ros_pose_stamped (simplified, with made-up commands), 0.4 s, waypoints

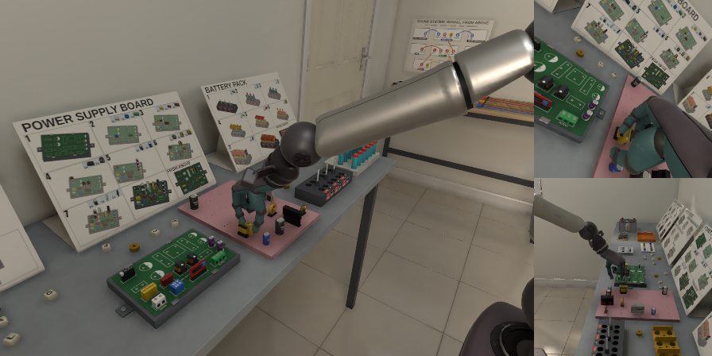R 582 101 853, 1 0 -100, 100 -2 1, 13, tips 15 27 125, 15 66 126, 7 44 74, -10 40 66, -21 39 59. Base. Camera 182 514 1251, 58 -68 -45, -76 -65 2
pose: {position: {x: 0.5823, y: 0.1013, z: 0.8531}, orientation: {x: 0.714, y: 0.700, z: 0.004, w: 0.003}}
gripper: {position: 0.0131}
thumb: {thumb_x: 0.0151, thumb_y: 0.0268, thumb_z: 0.1246}
index: {index_x: 0.0149, index_y: 0.0662, index_z: 0.1257}
middle: {middle_x: 0.0065, middle_y: 0.0435, middle_z: 0.0745}
ring: {ring_x: -0.0098, ring_y: 0.0400, ring_z: 0.0660}
little: {little_x: -0.0215, little_y: 0.0392, little_z: 0.0594}
base: {forward: 0.0000, left: 0.0000, turn_left: 0.000}

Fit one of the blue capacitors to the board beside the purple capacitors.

pose: {position: {x: 0.5600, y: 0.0739, z: 0.8456}, orientation: {x: 0.812, y: 0.584, z: 0.001, w: 0.002}}
thumb: {thumb_x: 0.0151, thumb_y: 0.0267, thumb_z: 0.1246}
index: {index_x: 0.0154, index_y: 0.0667, index_z: 0.1259}
middle: {middle_x: 0.0065, middle_y: 0.0435, middle_z: 0.0740}
ring: {ring_x: -0.0099, ring_y: 0.0401, ring_z: 0.0654}
little: {little_x: -0.0211, little_y: 0.0391, little_z: 0.0590}
base: {forward: -0.0002, left: -0.0002, turn_left: 0.000}
